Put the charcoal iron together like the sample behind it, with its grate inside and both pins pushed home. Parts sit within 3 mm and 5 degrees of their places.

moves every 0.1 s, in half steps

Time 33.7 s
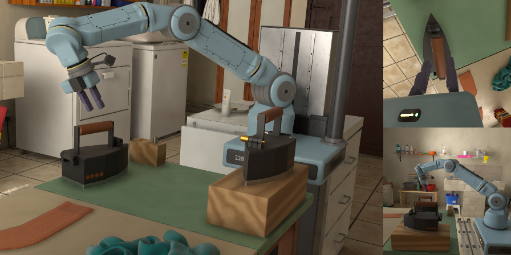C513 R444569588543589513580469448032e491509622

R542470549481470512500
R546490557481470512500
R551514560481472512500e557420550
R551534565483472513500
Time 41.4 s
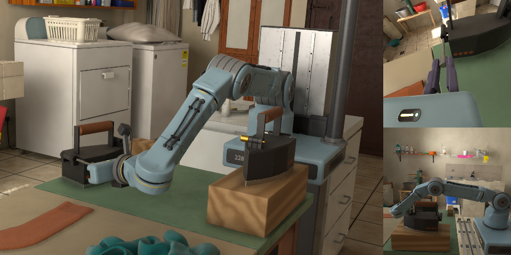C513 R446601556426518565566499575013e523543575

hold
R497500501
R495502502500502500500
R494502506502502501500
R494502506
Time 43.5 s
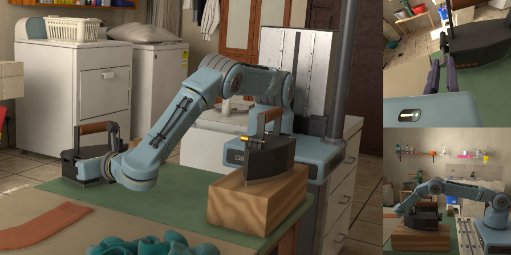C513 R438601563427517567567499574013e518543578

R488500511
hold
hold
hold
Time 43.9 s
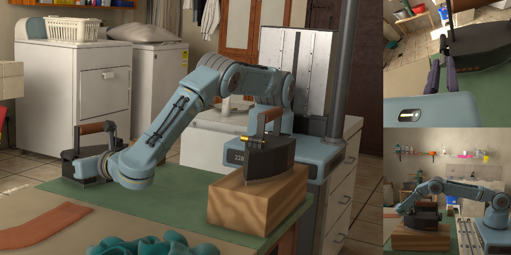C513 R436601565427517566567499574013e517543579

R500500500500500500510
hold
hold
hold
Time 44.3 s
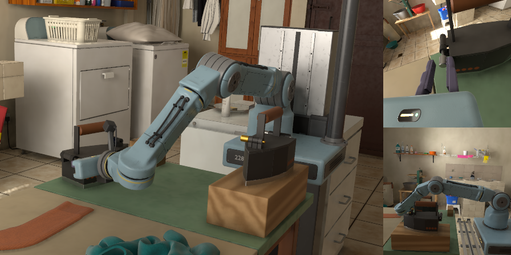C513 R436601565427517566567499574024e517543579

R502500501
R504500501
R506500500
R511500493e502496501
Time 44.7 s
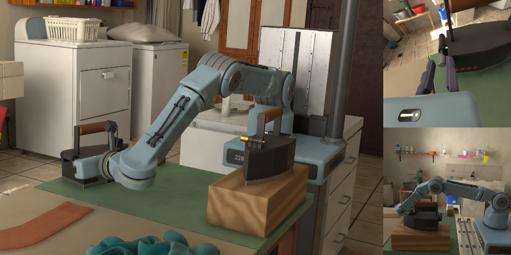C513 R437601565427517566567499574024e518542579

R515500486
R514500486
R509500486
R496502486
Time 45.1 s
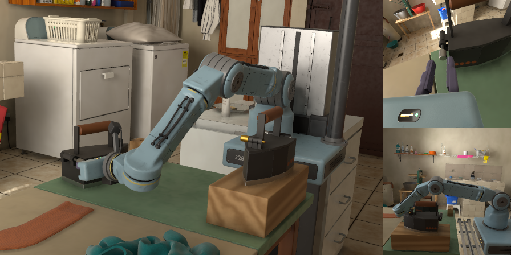C513 R440601561427517566567499574024e519543578

R486506485
R484506492
R485502501
R486500510
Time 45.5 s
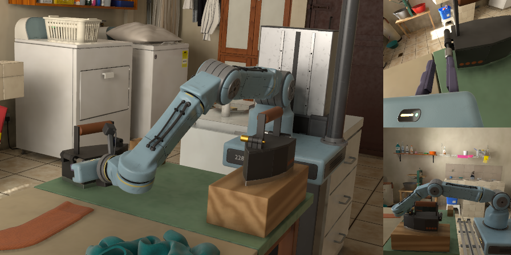C513 R436602561427517567567499574024e517547578

R485500512
R488500511
R490500509
R494500506
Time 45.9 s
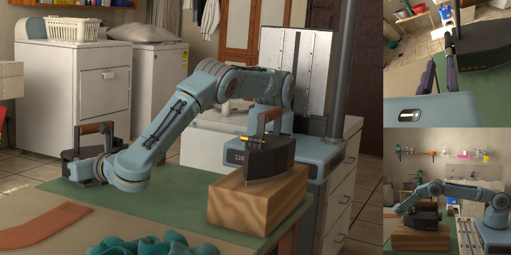C513 R434602563427517567567499574024e516546579

R496500505
R497500503
hold
hold
R510500491
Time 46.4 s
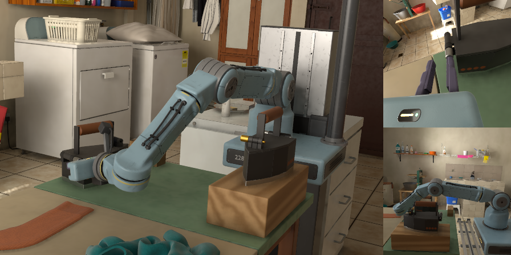C513 R434602563427517567567499574024e515546579

R523494483499500497508
R534466493492498487500e525432502
R537432515483496477500e522370523
R539416527478496471500
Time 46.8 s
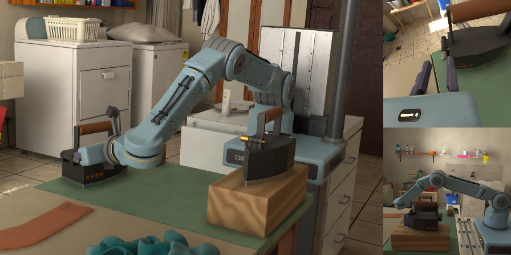C513 R441592563429530563565497576032e520532580

R537420528479496469500
R534428535477496469500
R528438546477498469500
R522454557479498469500
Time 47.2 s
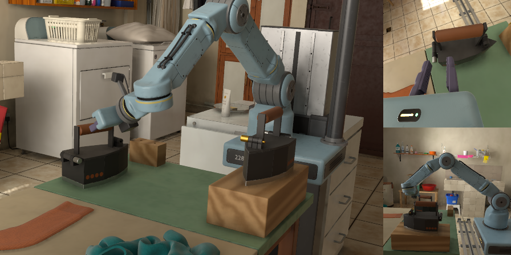C513 R448577571437556554562495578032e521504595

R519468566479496469500
R514482579477496469500
R508492590477498469500
R506500596479498469500
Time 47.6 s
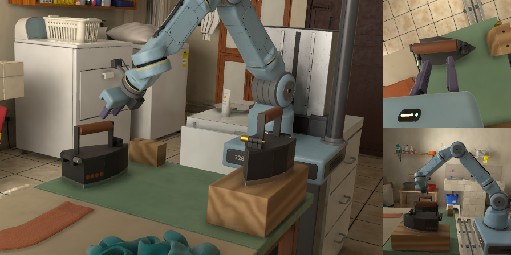C513 R451574589451577542558493581032e519487615

R506504598479496469500
R504506597479496469500e485460603
R503504599477496469500e487468603
R505508595477498470500e489476596
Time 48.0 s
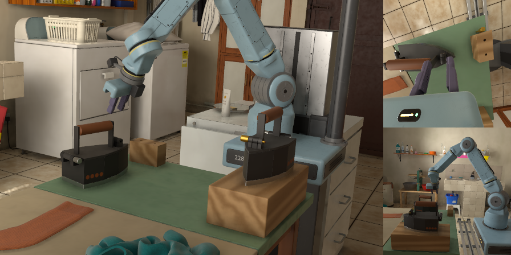C513 R452575610469591526554494584032e516478637

R507512594478498471500
R509524588479496469500
R509536582479496469500
R511550576479496469500
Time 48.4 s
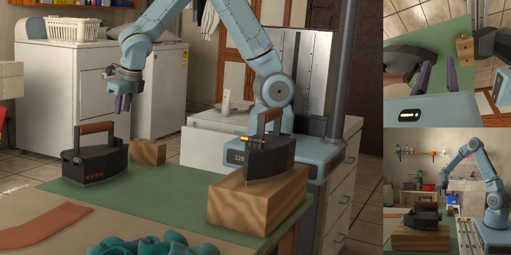C513 R454581629490599511551496586032e512476655

R513560570479496469500
R515566560479496469500
R515568554480498472500e443548582
R509552539486498480500e455542567
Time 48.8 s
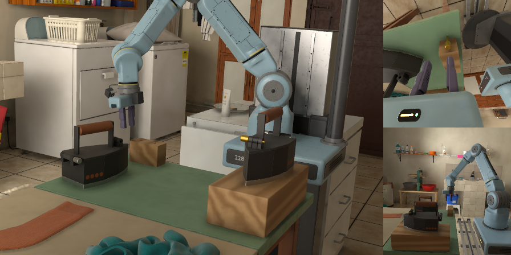C513 R457595642511599496548498588032e501484672

R507532524492498487500
R505516510
R501506504499500497500
hold
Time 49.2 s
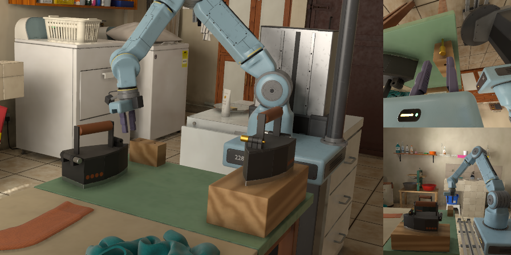C513 R457598644516599493547499588032e498488677

hold
R503518497500502500500
R506536496
R506546494
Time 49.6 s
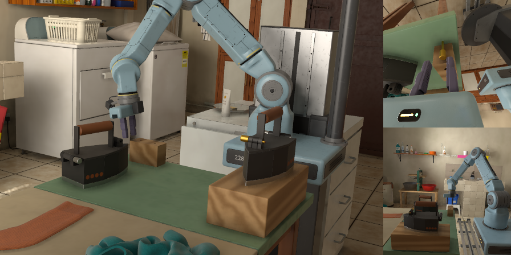C513 R458603643516599493548498588032e496490677

R506544494
R505532493
R501518496500502500500
R501506498
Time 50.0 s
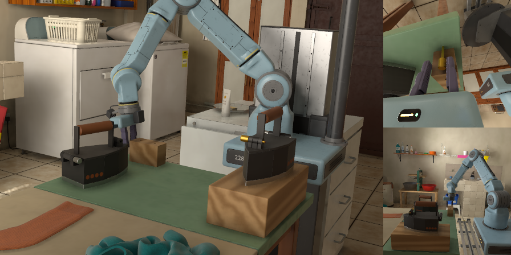C513 R459609642516599493548498588032e492493675

R500502500
hold
R500500500500500500468
hold
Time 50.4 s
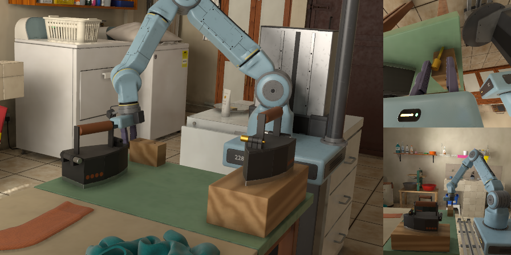C513 R459609642516599493548498588029e492494675

hold
hold
hold
hold
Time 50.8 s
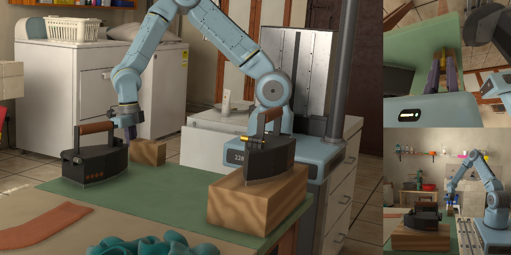C513 R459609642516599493548498588013e492493675

hold
hold
R498494499
R497488501
R497478503
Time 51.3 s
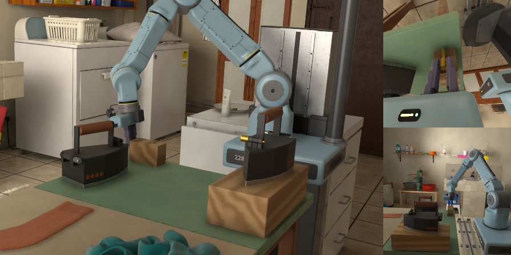C513 R459608642516599493548498588013e492493676

R494466504
R489444502501500503500
R485426499504500506500
R492430487510502514500
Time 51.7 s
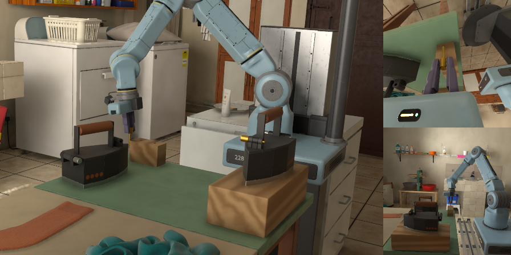C513 R456596643513599494548498588013e498487676

R499446472514502520500
R508460460519502526500
R512466455520504528500
R515474450522504529500
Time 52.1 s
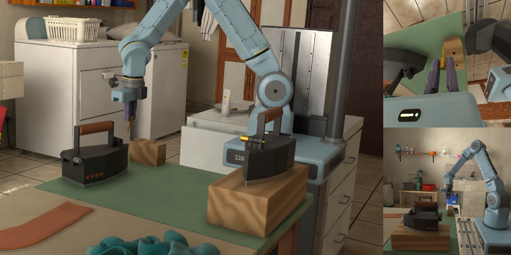C513 R458586635495600507551496586013e509477663

R516480448522504529500
R519486447520504528500
R521492448520504528500
R522496444522504529500
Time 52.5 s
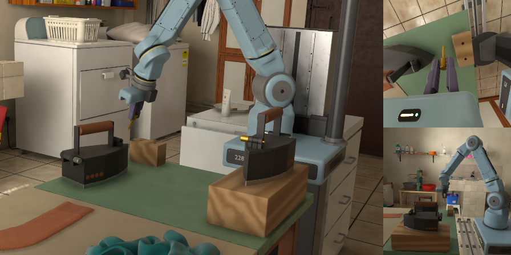C513 R461583624475594523555495584013e518474646

R524498445522504529500
R523496447522504529500
R524496445522504529500
R523496442522504529500
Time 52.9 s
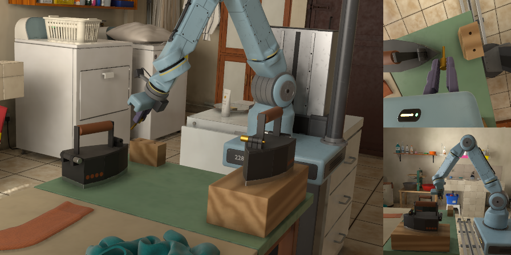C513 R467582612456582538558494581013e524476629

R524496445522504529500
R523496447522504529500
R521498446522502529500
R515506450522502529500
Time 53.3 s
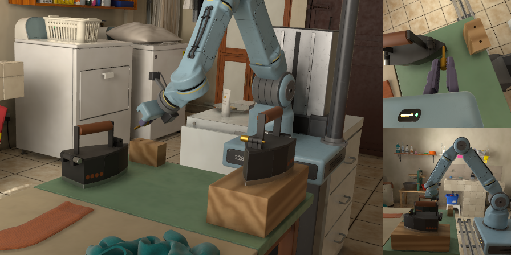C513 R472582600441563551562495579013e529482613

R510512459522504529500
R504522465522504529500
R498530470522504529500
R491538478522504529500
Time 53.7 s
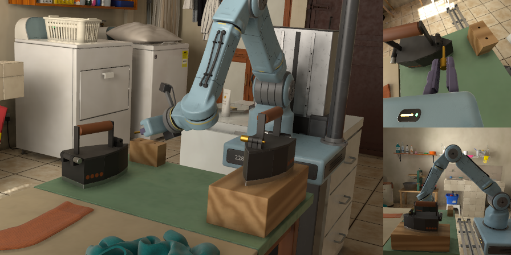C513 R473586592432540561565496576013e533495596

R484544484522504529500e499588430
R479540495517502523500
R475532504513502517500
R479518512507500511500
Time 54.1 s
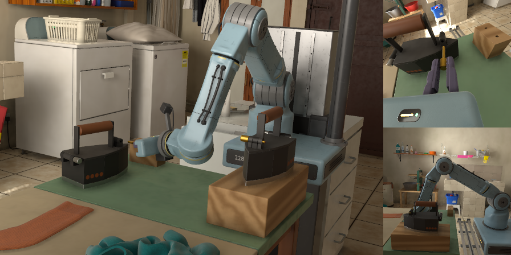C513 R469594590428519566567498574013e532512584

R483508513
hold
hold
hold
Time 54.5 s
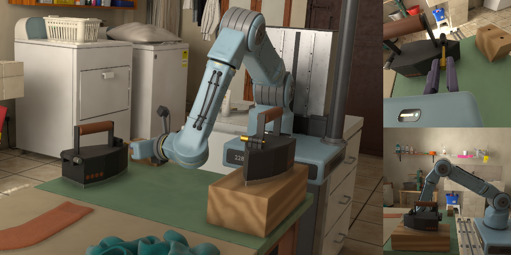C513 R466595592427517566567499574013e531513583

R500500500
hold
R497500503
R494498504
R494498506499500502500
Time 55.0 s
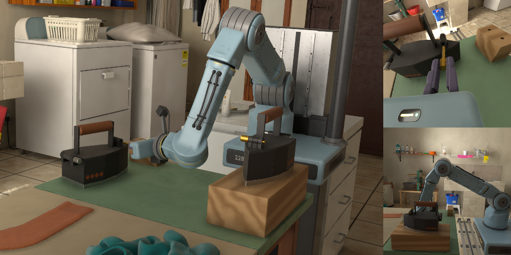C513 R466595592427517566567499574013e531513583

R492498506
R491500507
R491500507
R494500506
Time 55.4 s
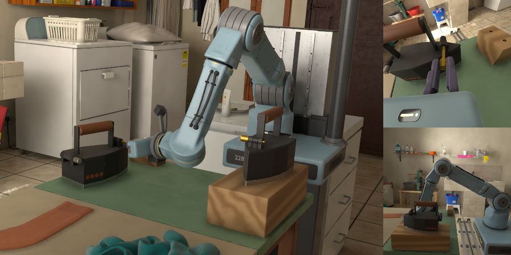C513 R464595594427517566567500574013e530513584

hold
hold
hold
R496500505
R491500507
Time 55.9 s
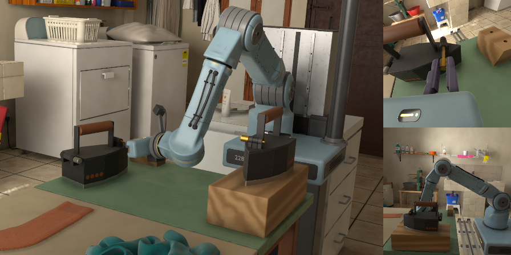C513 R463595594427517566567500574013e529513584

R485500514
R481500519
R477500522
R480498521
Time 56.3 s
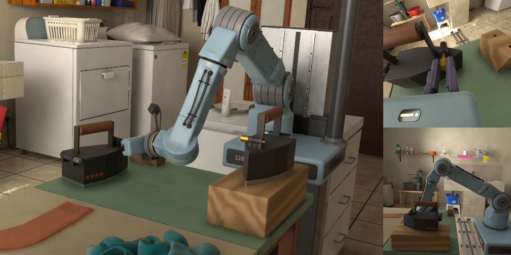C513 R459595598427517566567500574013e527513585

R486500516
R492500510
R497500503500500500500
R499500502
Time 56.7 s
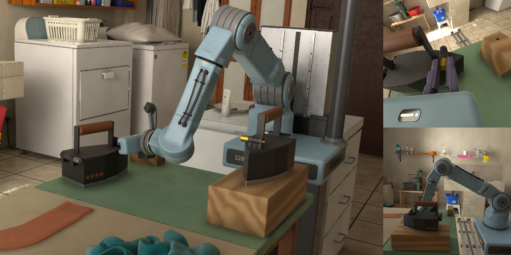C513 R457595600426517566567500575013e525513586

hold
hold
R499500502500500500517
hold
hold
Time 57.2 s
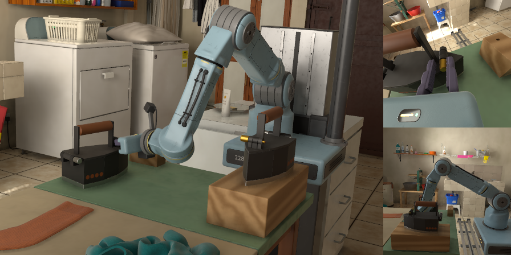C513 R457595600426517566566500575028e525513586

R501500498
hold
hold
R502500501
R503500503
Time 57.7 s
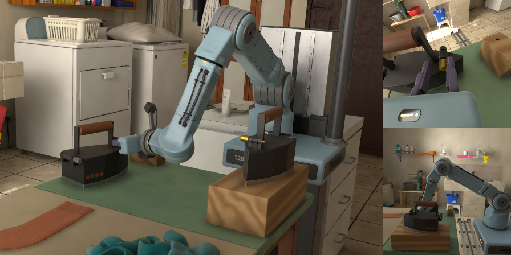C513 R457595600426517566567500575031e525513586

R513500498
R527500484
R540482470500500500540
R546450465500500500540e540460508
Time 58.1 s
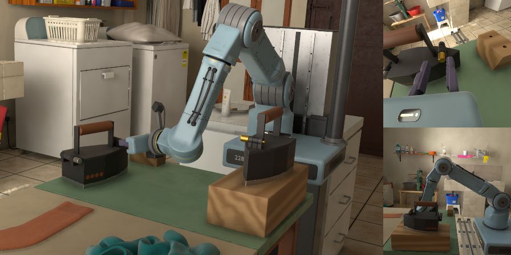C513 R464592596426517565566500575038e529511585

R548430466500502500539e545446516
R545428469e547448517
R537442473500500500500
R525458483
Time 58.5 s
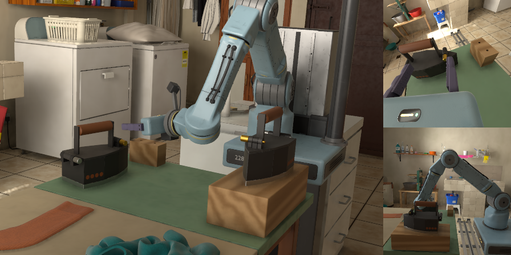C513 R473578590427518565567500575072e539500589

R512478491
R504492495
hold
R500500500
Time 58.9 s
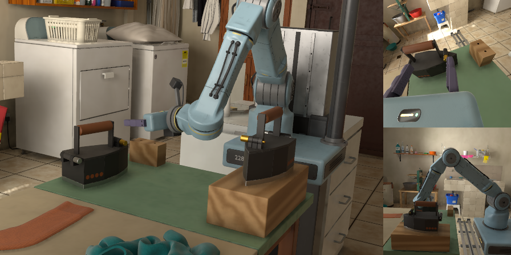C513 R474576589427517566567500575072e541499590

hold
hold
hold
hold
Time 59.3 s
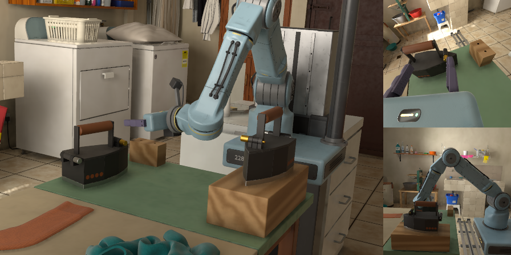C513 R474576589427517566567500575072e541499590

hold
hold
hold
hold
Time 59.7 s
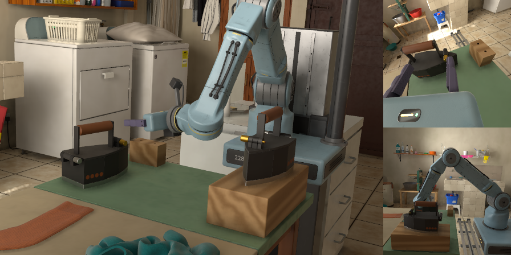C513 R474576589427517566567500575072e541499589

done
